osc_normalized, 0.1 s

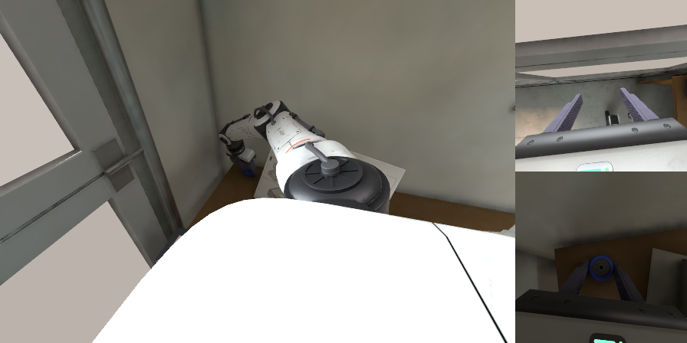R 319 -809 18, -16 -39 -91, -93 37 0, 60. L 438 190 337, 24 0 -97, 1 -100 0, 92. Base. Head -76 37. Camera 92 -84 591, 20 -77 -61, -97 -25 0

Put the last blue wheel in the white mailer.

[0.000, 0.000, 0.056, 0.000, 0.000, 0.000, 0.14, 0.000, 0.000, 0.000, 0.000, 0.000, 0.000, -0.44, 0.000, 0.000, 0.000, 0.000, 0.000]
